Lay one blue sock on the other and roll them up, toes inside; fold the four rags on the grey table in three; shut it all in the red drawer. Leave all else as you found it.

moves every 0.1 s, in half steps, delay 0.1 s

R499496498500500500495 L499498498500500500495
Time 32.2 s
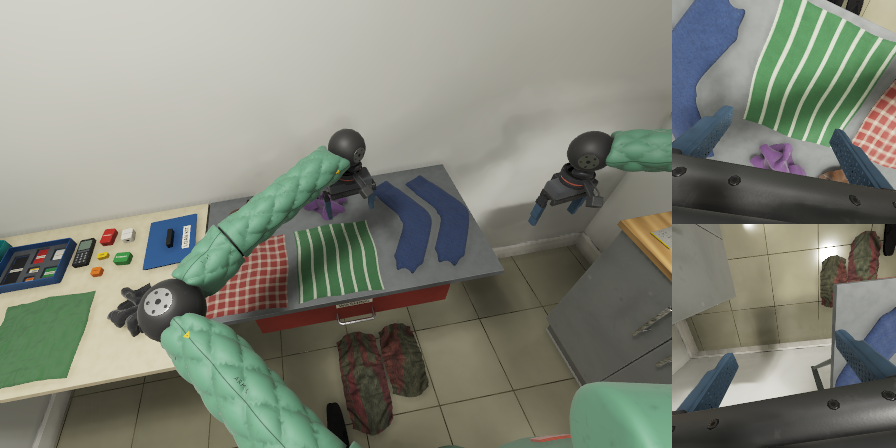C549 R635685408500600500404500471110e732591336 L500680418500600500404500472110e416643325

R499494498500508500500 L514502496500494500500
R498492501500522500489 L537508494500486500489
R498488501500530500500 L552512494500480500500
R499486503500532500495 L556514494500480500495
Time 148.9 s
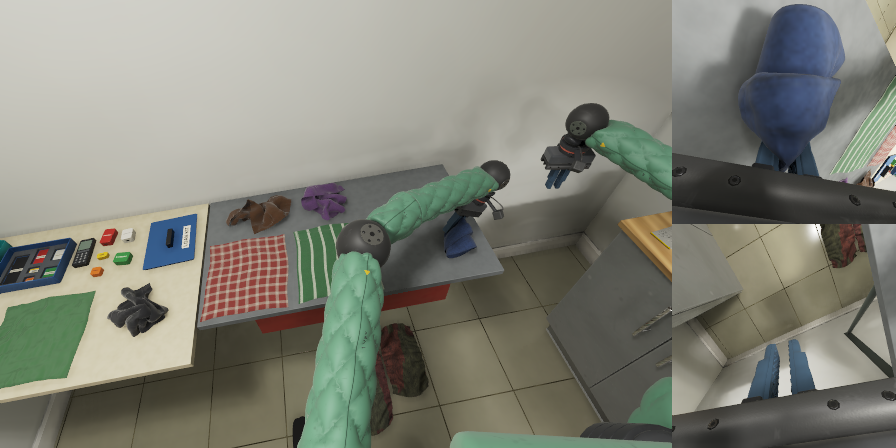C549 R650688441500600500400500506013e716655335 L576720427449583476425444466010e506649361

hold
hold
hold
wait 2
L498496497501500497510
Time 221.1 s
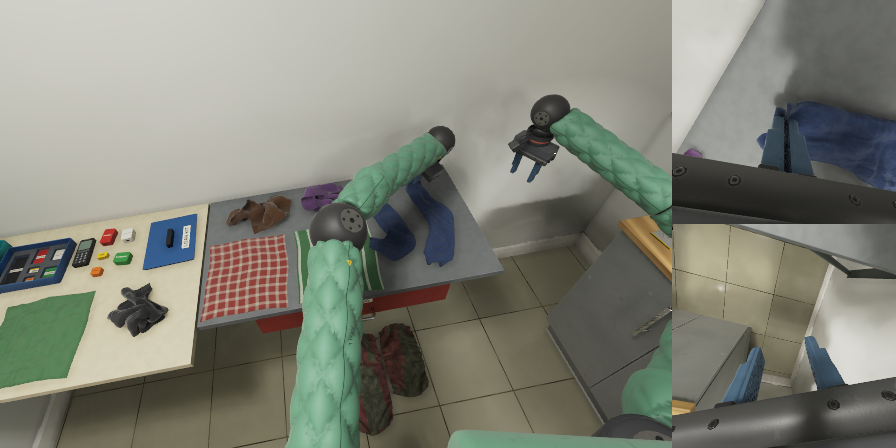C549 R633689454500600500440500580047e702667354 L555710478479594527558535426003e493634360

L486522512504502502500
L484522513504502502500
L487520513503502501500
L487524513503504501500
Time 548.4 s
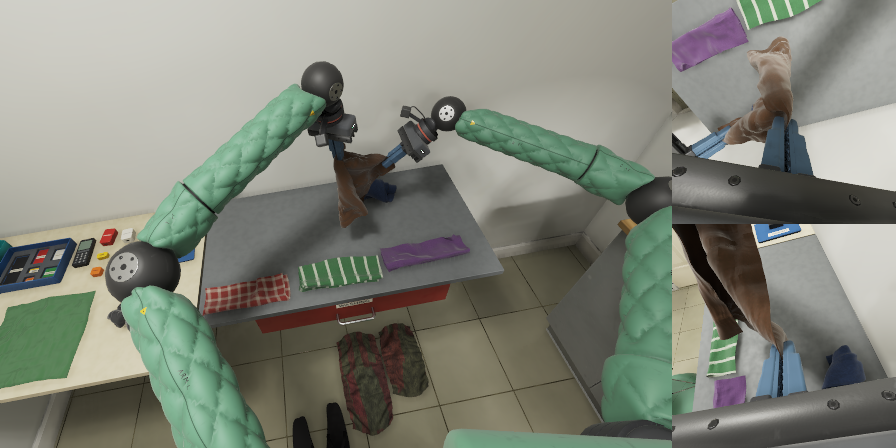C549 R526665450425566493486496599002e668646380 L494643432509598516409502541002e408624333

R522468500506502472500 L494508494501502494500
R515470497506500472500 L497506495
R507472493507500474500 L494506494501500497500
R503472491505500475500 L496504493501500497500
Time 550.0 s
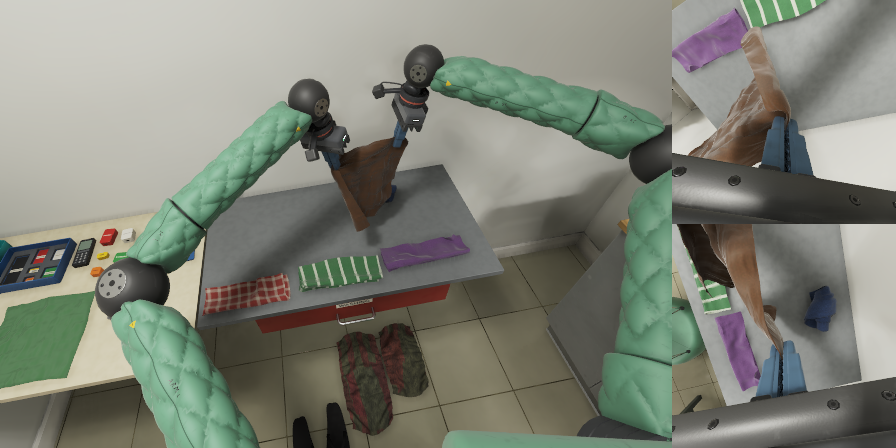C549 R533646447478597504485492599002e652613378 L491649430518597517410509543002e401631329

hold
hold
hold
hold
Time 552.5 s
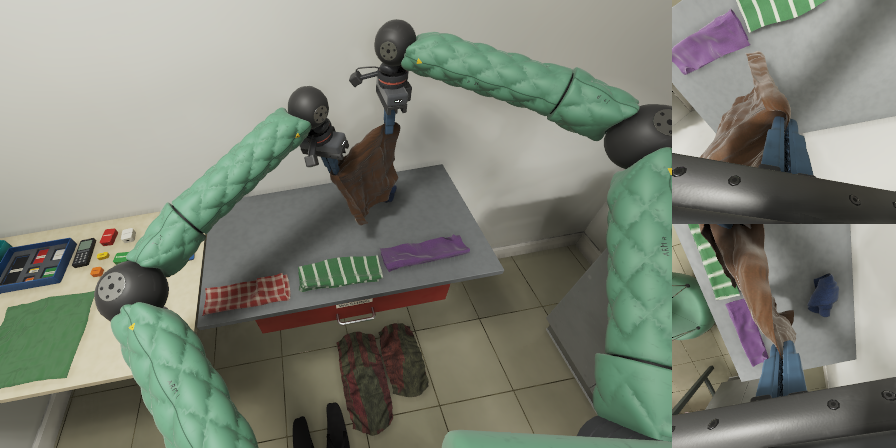C549 R526634445498600500484500599002e634601379 L491653430518597517410509543004e400634329

R501496497 L501496497
L501496497500500500511
hold
hold
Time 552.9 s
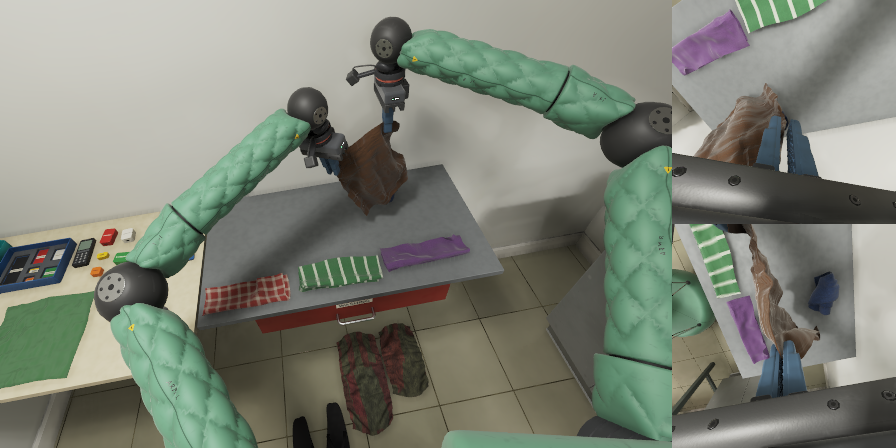C549 R526633445499600500484500599002e633601379 L490653430518597517410510543017e400634329

hold
L498496497500500500510
hold
R499496496501500497500 L497496495
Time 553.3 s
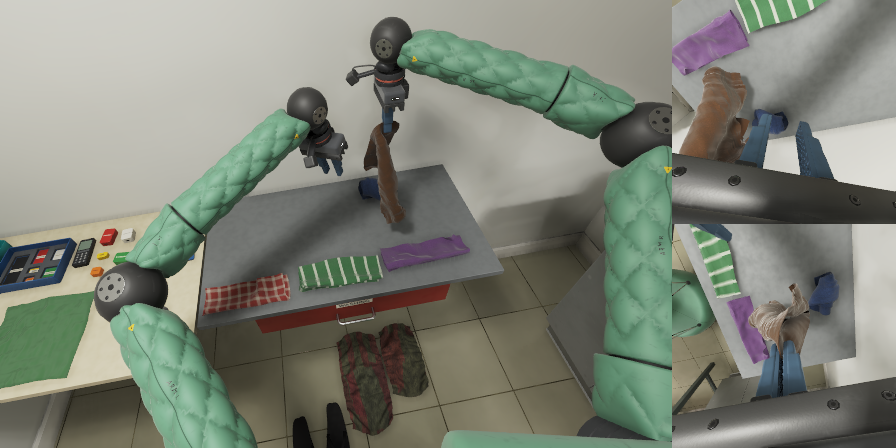C549 R526633445499600500484500599002e633601379 L490653430518597517410510543030e400634329

R497486495502500492500e469492504 L486496490496492493500
R491476494502500489500e455482501 L473494484489484488500
R486472493503500486500 L466492482486482486500
R486476493503500483500 L468492481486482486500
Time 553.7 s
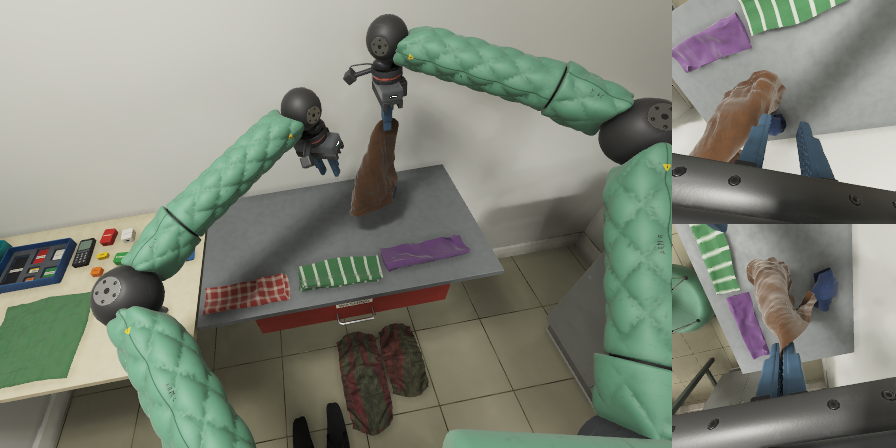C549 R525631444504600501484500599002e630598378 L487653428522597514408515537030e397635327

R488474493503500483500e447480499 L469494482486480486500
R491476494503500486500e449476496 L472494483486480486500
R495484496 L483500485486480486500
R501492497501500497500 L492506488484478484500
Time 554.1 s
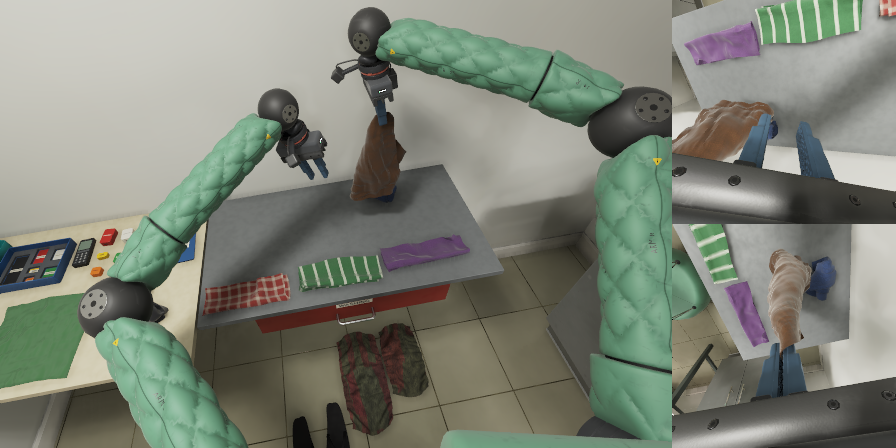C549 R523626443516599503484500599002e622591376 L480652425531595507406529520030e392638323

L494508492483476482500
L494508492482478483500e493522497
L496508491483478485500
L496506491484478484500
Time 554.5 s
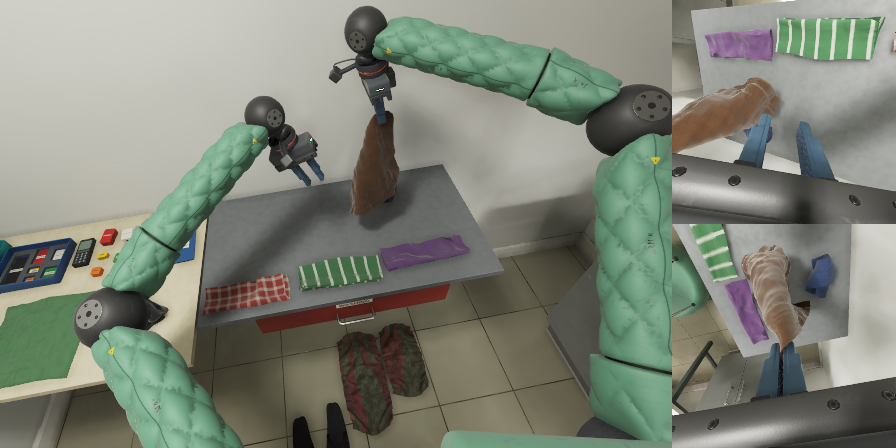C549 R522626443517598503484500599002e621590376 L478654423542591502409542500030e389642321

L495508489483478482500
L494508492484478484500
L496508493484476484500
L497506492484478484500
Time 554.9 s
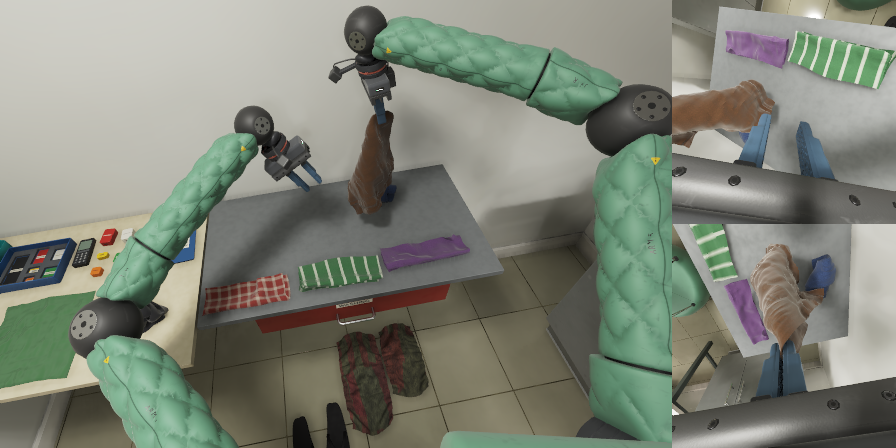C549 R522625443517598503484500599002e621590376 L477657421553585499417552479030e385646318

L498502494491488489500
hold
L503496498500500500500
hold
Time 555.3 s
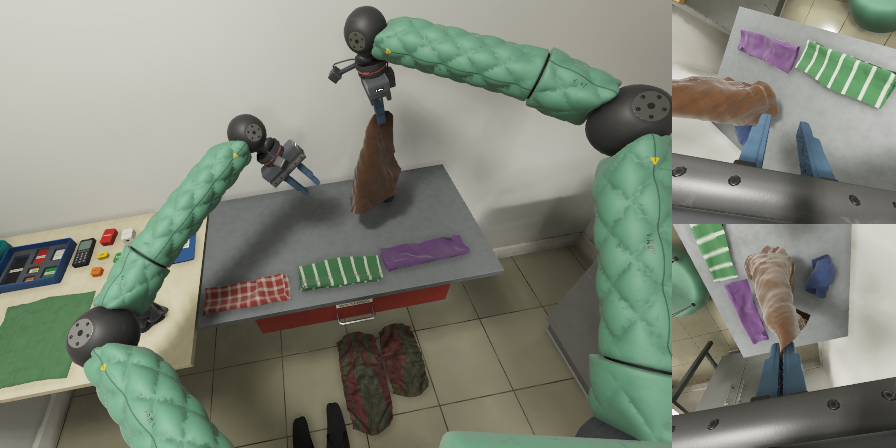C549 R522625443517598503484500599002e621590376 L476658420560580499424556467030e383650316

hold
hold
R503498498
L503496501
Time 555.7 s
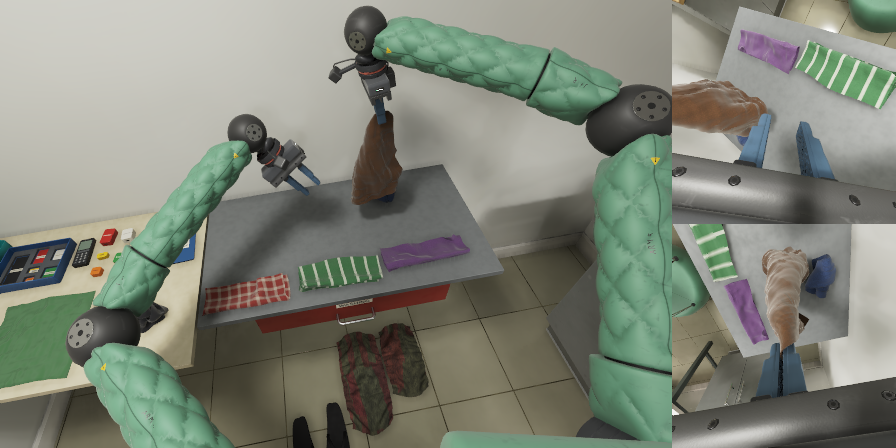C549 R522625443517598503484500599002e621591376 L476658420559580499424556466030e383650316

L504496499
hold
hold
hold
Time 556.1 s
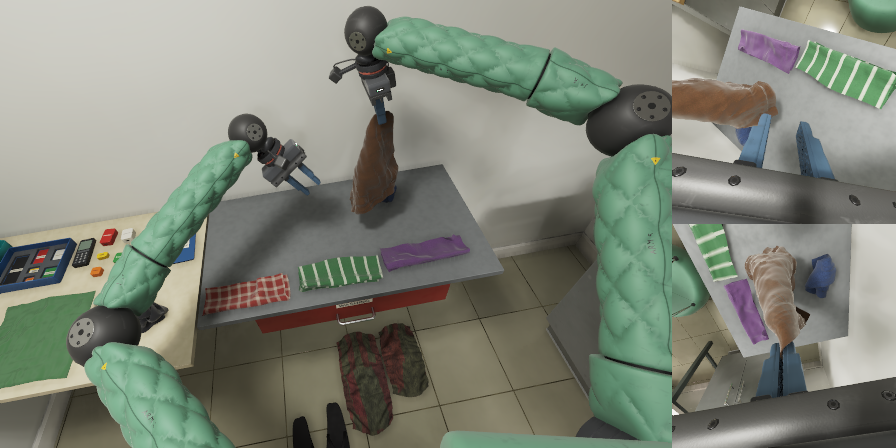C549 R522626443517598503484500599002e621591376 L476658420559580499424556466030e383650316

L498502497493490493500
L496506493486480486500
L493508493483476482500
L494506492483476482497
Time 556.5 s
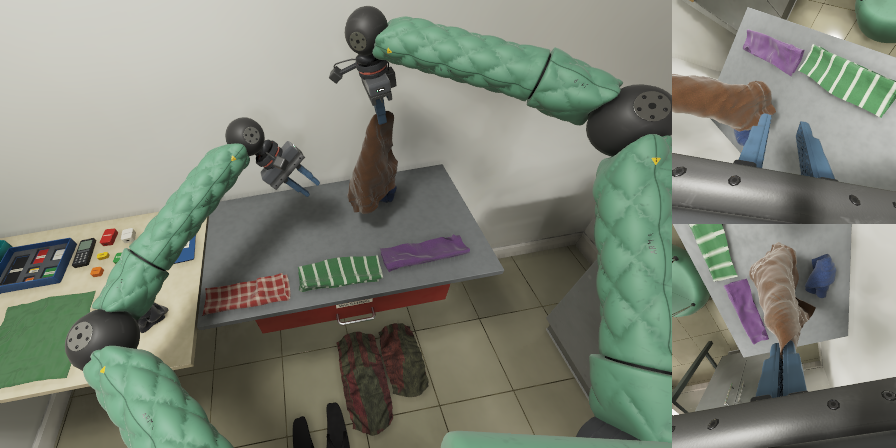C549 R522626443517599503484500599002e621591376 L476659420564577499430557458030e382652314

L496506493482478483500
L497506495484478484500e489518488
L501508497484478484500
L505506497484478484500
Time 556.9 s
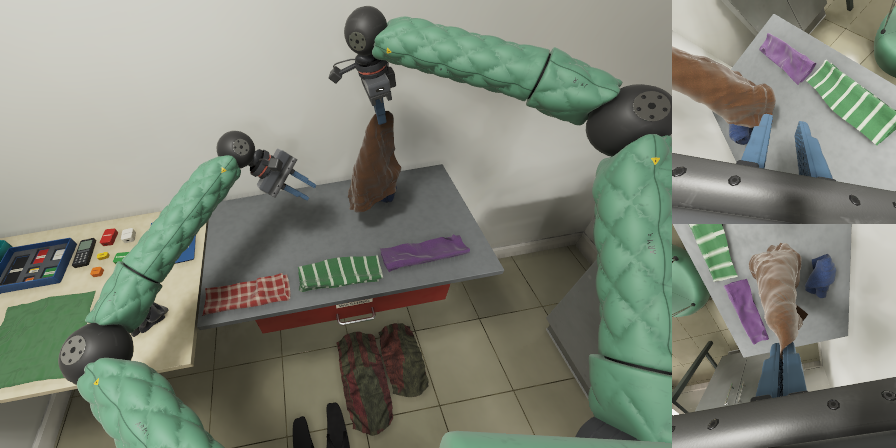C549 R522626443517598503484500599002e621591376 L474661419573568502447559439027e378656309

L507510500484478484500
L508508502484478484500
L510508501484478484500
L507508500484478484500
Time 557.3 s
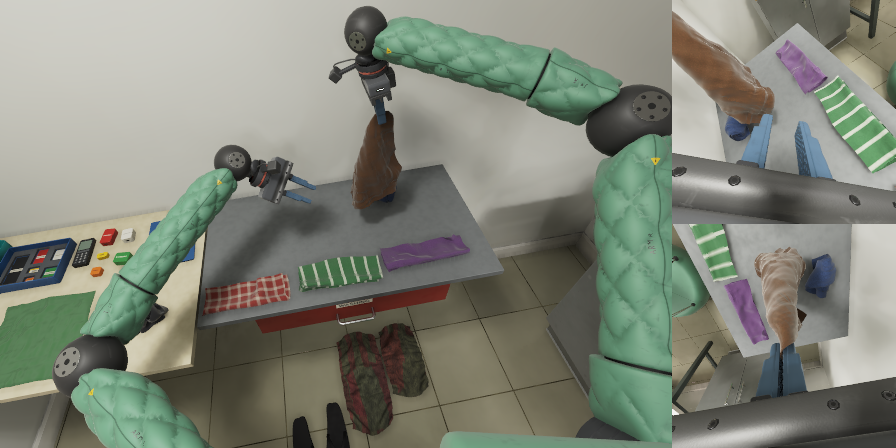C549 R522626443517598503484500599002e621591376 L475663419580559507465556425027e375660306

L507508500484478484500
L507508500484478484500
L507508503484478484500
L506508501484478484500
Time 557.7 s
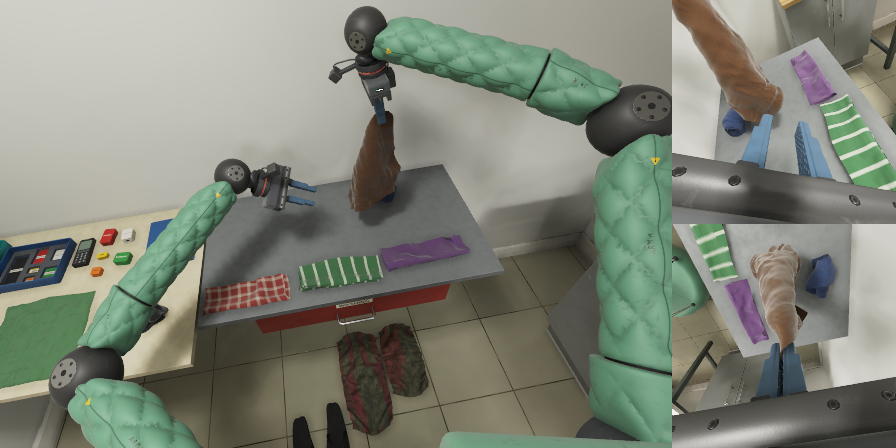C549 R522626443517598503484500599002e621591376 L476666419585550514486549414027e372664302

L507508500484478484500
L506508501484478484500
L507508503484478484500
L506510501484478484500
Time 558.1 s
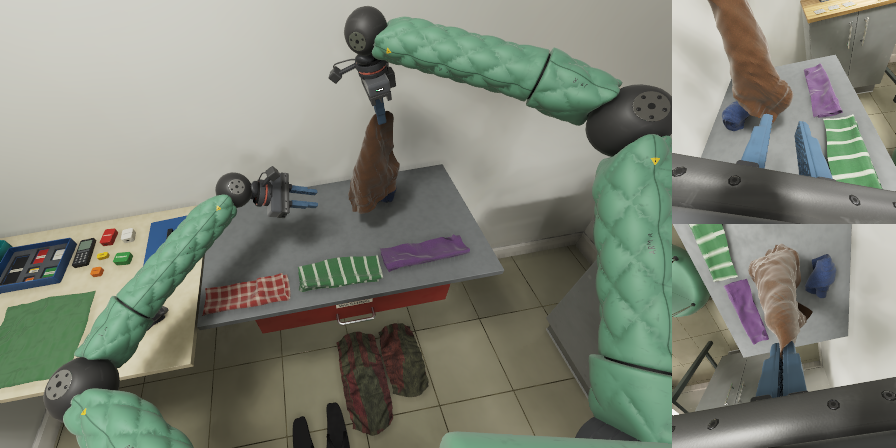C549 R522626443517598503484500599002e621591376 L477668420588542523506539408027e370668298

L507510500483480485500e496512491
L506510501484480484500e496506493
L505508504484478484500e496508491
L504510502483478485500
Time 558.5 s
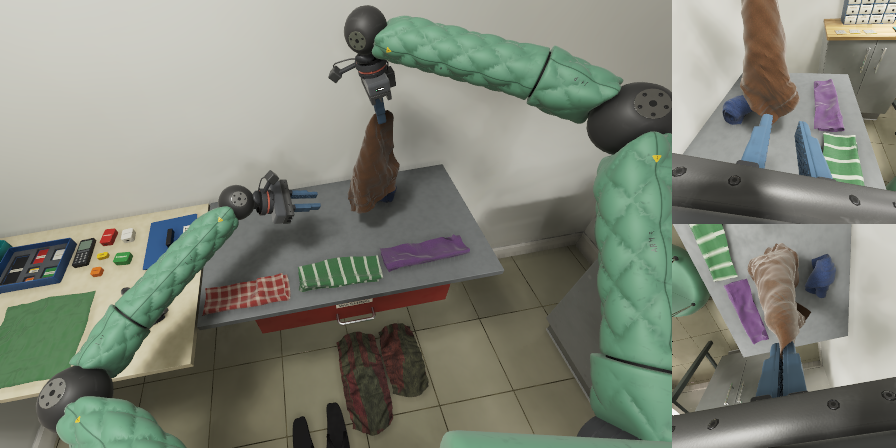C549 R522625443517598503484500599002e621590376 L478671421588534533525525407027e367668294

L506504501484478484500
L506514501484478484500
L502510503486478486500
L504508502487480487500
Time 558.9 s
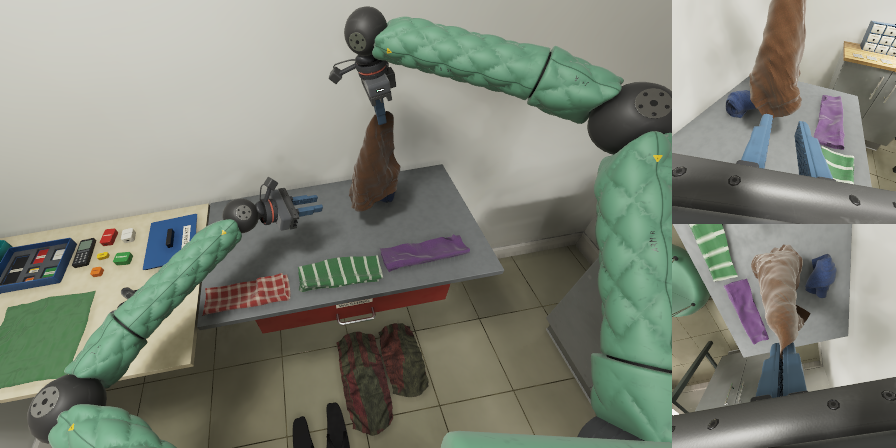C549 R522626443517598503484500599002e621590376 L478674422585528544543509410027e366669290

L504502499492486491500
hold
L502498499
hold
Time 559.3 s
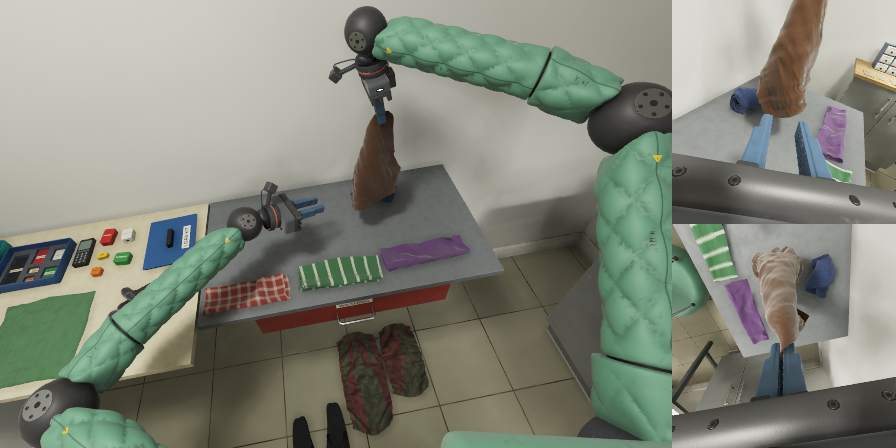C549 R522626443517598503484500599002e621590376 L479675422582525551552500415027e364667288

hold
hold
hold
hold
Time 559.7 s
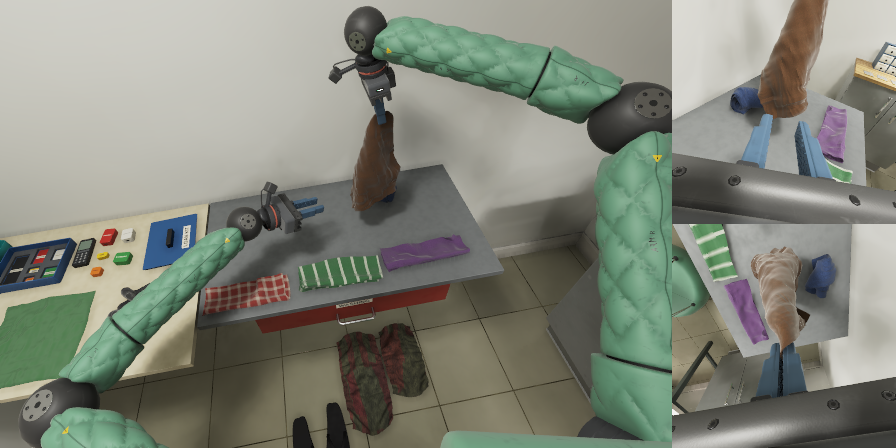C549 R522626443517598503484500599002e621590376 L478675422582526551552500415027e364667288

hold
hold
hold
hold
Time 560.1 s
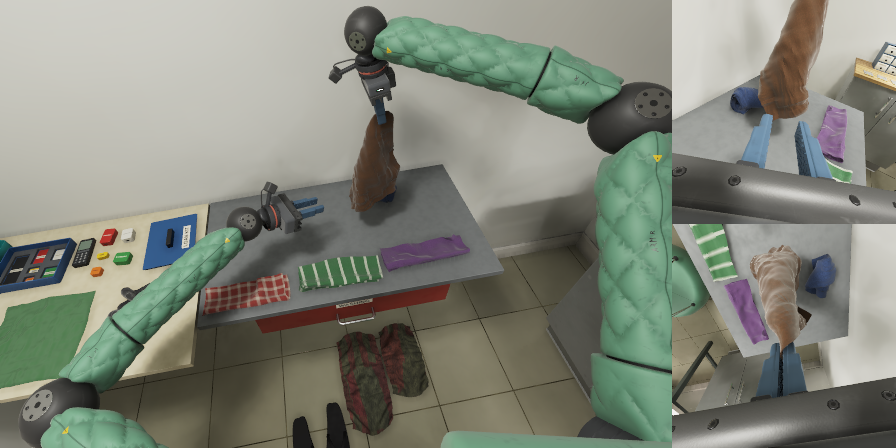C549 R522626443517598503484500599002e621590376 L478675422582526551552500415027e364667288

hold
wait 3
R504498499500486500500
R504498499500472500500
R504498499500468500500
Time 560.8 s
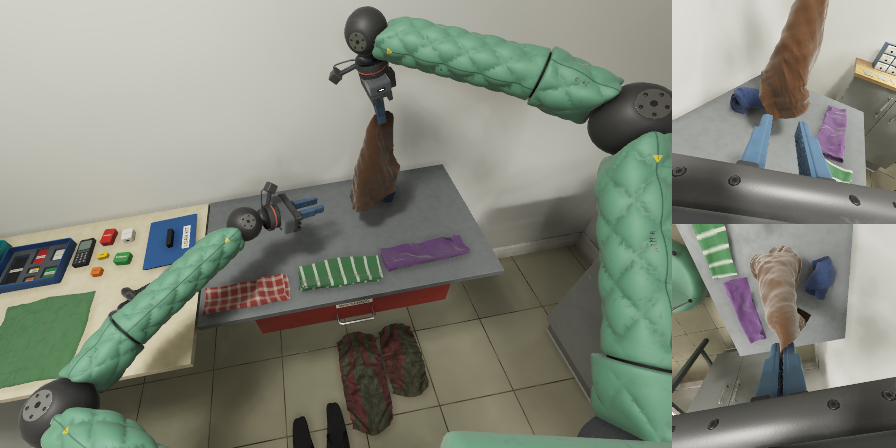C549 R522626443517598504476500597002e621590377 L478675422582526551552500415027e365667288

R504496499500470500500
R504496499501470502500
R504498499501468502500
R504498499500468500500
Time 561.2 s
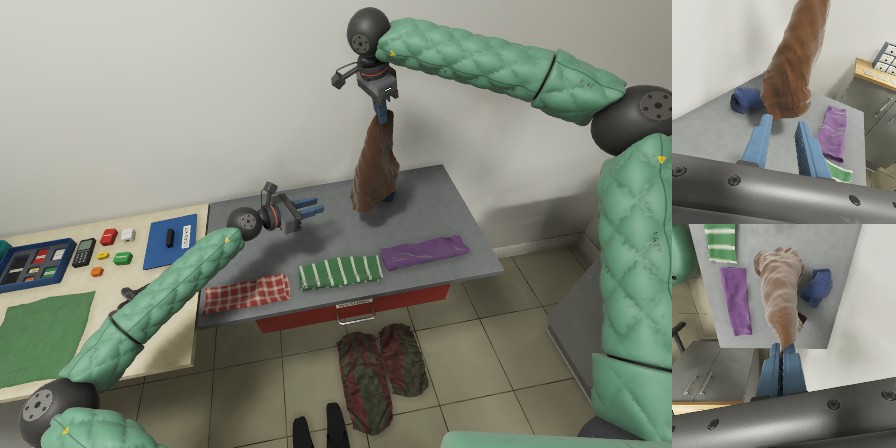C549 R523625444515598509454499589002e624592377 L478675422582526550552500415027e365667288

R504498499500470500500
R503498498500470500500e496510508
R504498499500468500500
R504496499500468500500
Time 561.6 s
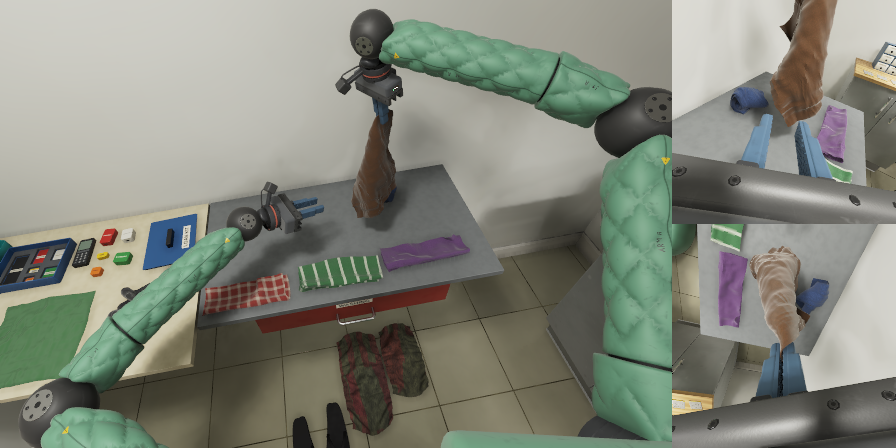C549 R523626444513598512434499575002e626593377 L478675422582526551552500415027e364667288

R503498498498470501500
R503498498498470501500
R504498499500468500500
R504496499500468500500
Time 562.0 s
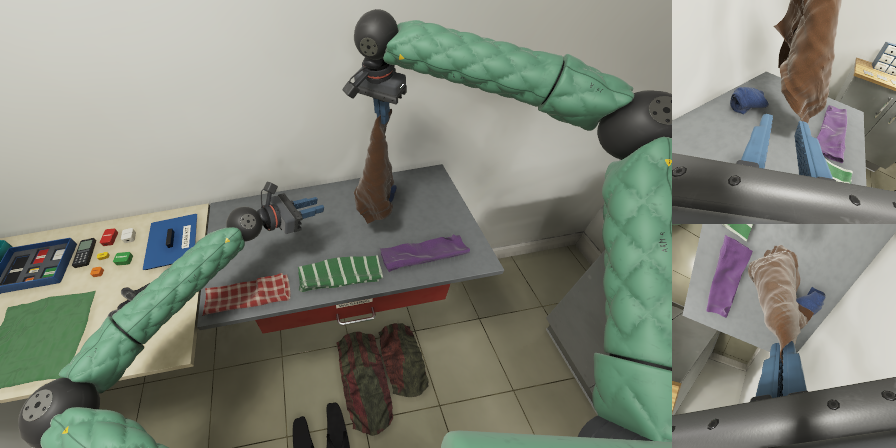C549 R523626444510599514418500558002e628595378 L478675422582526551552500415027e365667288

R503498498500468500500
R502498499500470500500e496514508
R502498499500470500500
R503496498500468500500
